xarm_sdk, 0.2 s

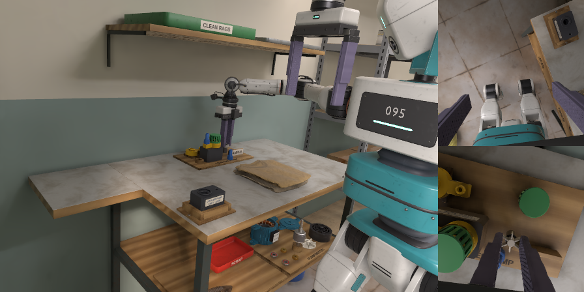R 192 -701 66, 0 0 -100, -94 -35 0, 27. L 369 -51 372, 0 0 -100, 0 -100 0, 128. Base. Camera 862 453 431, -47 -84 -27, -88 46 9
right.set_servo_cartesian([192.1, -700.8, 66.2, -179.8, -0.1, -69.5])
right.set_gripper_position(176)
left.set_servo_cartesian([369.1, -50.9, 371.6, 180.0, 0.0, 0.0])
left.set_gripper_position(850)
base.move(0.0, 0.0, 0.0)

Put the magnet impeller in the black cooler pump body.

right.set_servo_cartesian([191.4, -700.1, 98.2, -179.8, -0.1, -69.0])
right.set_gripper_position(0)
left.set_servo_cartesian([369.2, -50.6, 371.3, 180.0, 0.0, 0.0])
base.move(0.0, 0.1, 0.0)
